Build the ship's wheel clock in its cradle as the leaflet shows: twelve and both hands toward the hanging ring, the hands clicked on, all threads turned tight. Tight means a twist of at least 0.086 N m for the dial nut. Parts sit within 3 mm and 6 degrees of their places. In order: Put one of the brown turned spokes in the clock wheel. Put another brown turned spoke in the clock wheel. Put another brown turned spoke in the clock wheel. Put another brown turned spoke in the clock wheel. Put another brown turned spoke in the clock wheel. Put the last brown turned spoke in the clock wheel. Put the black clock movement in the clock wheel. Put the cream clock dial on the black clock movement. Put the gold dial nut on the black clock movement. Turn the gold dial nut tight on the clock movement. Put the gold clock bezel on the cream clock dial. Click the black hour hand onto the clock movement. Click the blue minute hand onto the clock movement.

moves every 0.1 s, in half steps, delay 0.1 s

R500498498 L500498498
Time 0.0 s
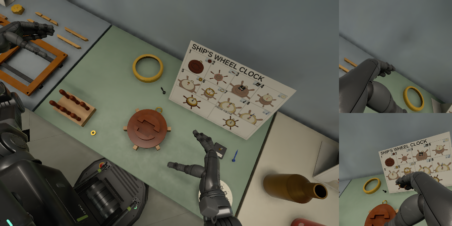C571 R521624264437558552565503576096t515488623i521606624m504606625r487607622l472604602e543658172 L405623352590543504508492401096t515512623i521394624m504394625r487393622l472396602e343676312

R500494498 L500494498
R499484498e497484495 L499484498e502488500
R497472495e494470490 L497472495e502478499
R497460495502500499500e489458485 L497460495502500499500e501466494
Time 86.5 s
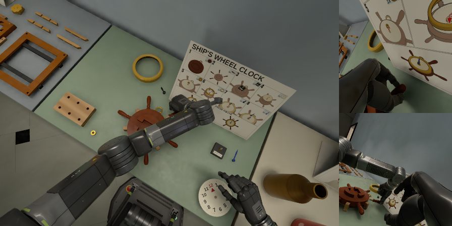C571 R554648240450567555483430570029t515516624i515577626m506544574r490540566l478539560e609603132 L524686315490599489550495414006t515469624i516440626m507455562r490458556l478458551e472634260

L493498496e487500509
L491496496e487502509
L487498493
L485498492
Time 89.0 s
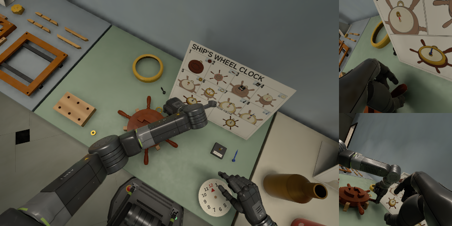C571 R554648240450567555483430570029t515516624i515577626m506544574r490540566l478539560e609603132 L518686312491599489550495414016t515475624i516432626m507457572r491460564l479461558e463638261

Lr500500502
R499498504t500498500i500502500 L498494500m500500502
R507498522497510489500t500492500i500508500 L501472502m500500502r500500502l500499501
R517498541494518476500t500487500i500513500 L500448506502502500500
R521500548494520468500t500487500i500512500 L488444507507508496500
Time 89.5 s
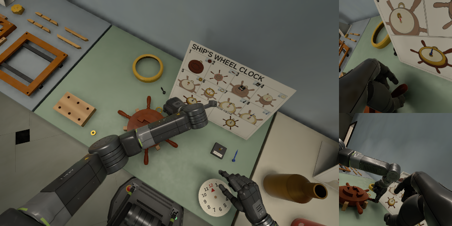C571 R556648244456570556483432572036t515512624i515582626m506544574r490540566l478539560e608606133 L519683312491599489550495414015t515475624i516432626m506457574r491460566l479461559e464637262

R524504553492520465500 L472454505515516491500
R523510555488516466500 L460468502519522488500
R525514556486510466500 L454476503524524487500
R525522556484500465500 L452482502524524487500e403518503
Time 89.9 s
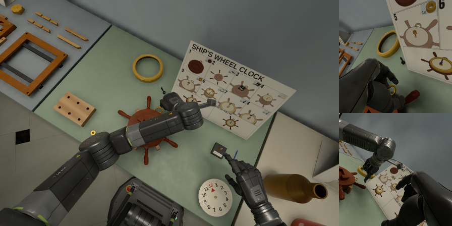C571 R563651257484584553475445580052t515501624i515592626m506544574r490540566l478539560e607615141 L512673314498600504537505407015t515475624i516432626m506457574r490460566l479461560e448642263

R522530551482492467500 L452484502522526487500
R518536546480486472500 L452484502522528487500
R514540536479480478500 L452484502522528487500
R512538528478474482500 L450482502522528487500
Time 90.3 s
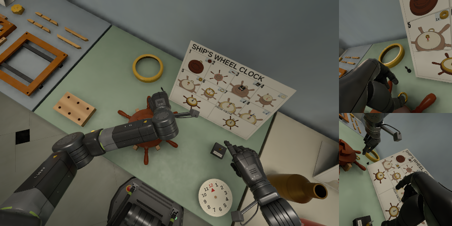C571 R568659266498592539457464583052t515501624i515592626m506544574r490540566l478539560e610609157 L503670315510598520518518403015t515475624i516432626m506457574r490460566l479461560e427643262

R509538521477472486500 L450484502520528486500
R508538518478470488500 L448484503520528486500
R504538516477470492500 L448484503519530488500
R501536511477468494500 L446484503519530490500e392450486
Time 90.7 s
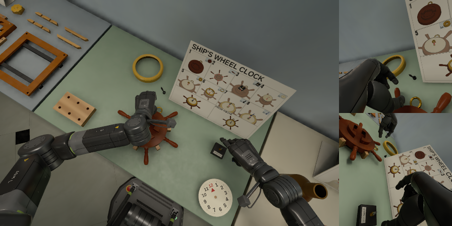C571 R570668270499597523438482576052t515501624i515592626m506544574r490540566l478539560e609604171 L493667317524592531500531405015t515475624i516432626m506457574r490460566l479461560e404639259

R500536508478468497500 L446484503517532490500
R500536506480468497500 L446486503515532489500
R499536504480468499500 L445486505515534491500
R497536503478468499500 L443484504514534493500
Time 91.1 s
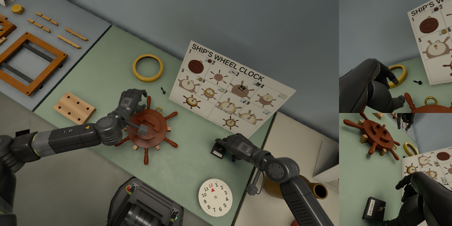C571 R570677271498600506421494561052t515501624i515592626m506544574r490540566l478539560e604608183 L482664318537586534480543412015t515475624i516432626m506457574r490460566l479461560e384625255

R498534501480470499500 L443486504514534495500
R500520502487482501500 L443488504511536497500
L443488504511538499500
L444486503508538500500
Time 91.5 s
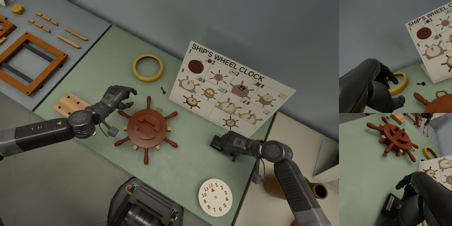C571 R569682271497600496413499549052t515501624i515592626m506544574r490540566l478539560e599611191 L471662319546583531462550422015t515475624i516432626m506457574r491460566l479461560e371610251

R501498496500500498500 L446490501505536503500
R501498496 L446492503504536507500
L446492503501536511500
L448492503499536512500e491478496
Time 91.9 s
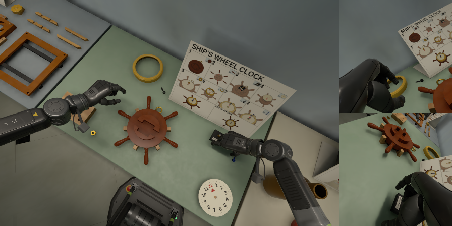C571 R569681271498600496413500549052t515501624i515592626m506544574r490540566l478539560e599611191 L459660320550584521441551437015t515475624i516432626m506457574r490460566l479461560e366603247

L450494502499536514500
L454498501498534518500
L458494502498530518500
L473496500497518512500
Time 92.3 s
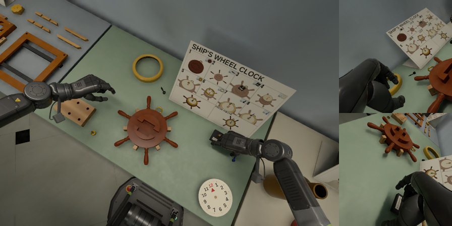C571 R569681271498600496413500549052t515501624i515592626m506544574r490540566l478539560e599611191 L447660320543590507420541456015t515475624i516432626m506457574r491460566l479461560e366598249

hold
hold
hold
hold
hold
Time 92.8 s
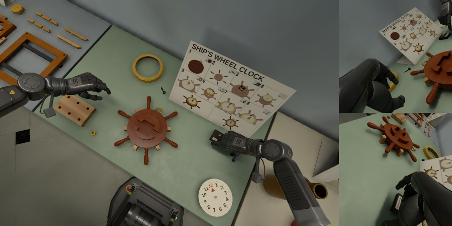C571 R569681271498600496413500549052t515501624i515592626m506544574r490540566l478539560e599611191 L446660320541591505418539458015t515475624i516432626m506457574r490460566l479461560e366598250

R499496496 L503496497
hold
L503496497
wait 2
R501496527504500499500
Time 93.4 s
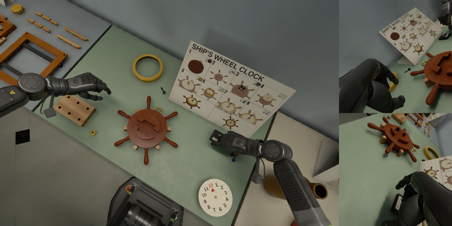C571 R569681271498600496413500549052t515501624i515592626m506544574r490540566l478539560e600610191 L446659320541591505418539458015t515475624i516432626m506457574r490460566l479461560e366598250

R501494554507502496500
R500498568510504494500 L500498498
R503504565510504494500
R503504538507502496500
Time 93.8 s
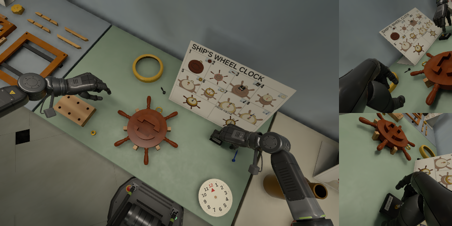C571 R570681284501600502414500551052t515501624i515592626m506544574r490540566l478539560e593612200 L446660320541591505418539458015t515475624i516432626m506457574r490460566l479461560e366598250

hold
hold
hold
R502510499e497500503
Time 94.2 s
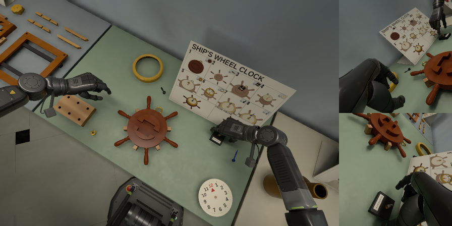C571 R570682286502600503414500551052t515501624i515592626m506544574r490540566l478539560e592612201 L446659320541591505418539458015t515475624i516432626m506457574r490460566l479461560e366597250

R500522498e493506504
R500528498500502500500e491512504
R500526498
R501524496
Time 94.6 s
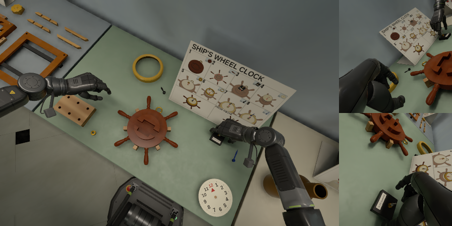C571 R570686286502600503415500552052t515501624i515592626m506544574r490540566l478539560e590614202 L446660320541591505418539458015t515475624i516432626m506457574r490460566l479461560e366598250

R500522498502500500500
R500522498
R500520498
R500512498
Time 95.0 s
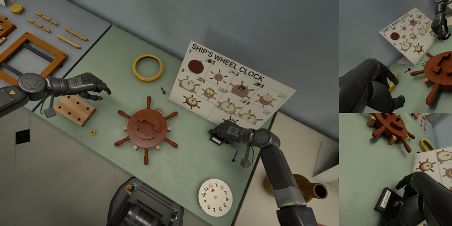C571 R570691286502600504415499552052t515501624i515592626m506544572r490540566l478539560e588617203 L446659320541591505418539458015t515475624i516432626m506457574r490460566l479461560e366598250

hold
Rm500500502
Rt500503500i500498500
Rt500505500i500496500
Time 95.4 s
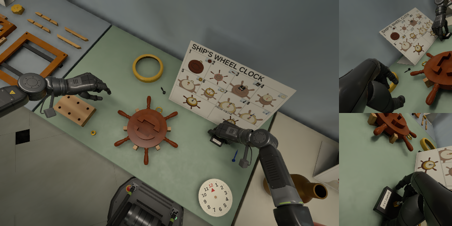C571 R570693286502600504415500552051t515501624i515591626m506544574r490540566l478539560e588617203 L446659320541591505418539458015t515475624i516432626m506457574r491460566l479461560e366598250

Rt500505500
Rt500505500i500496500
Rt500505500i500496500
Rt500504500i500496500
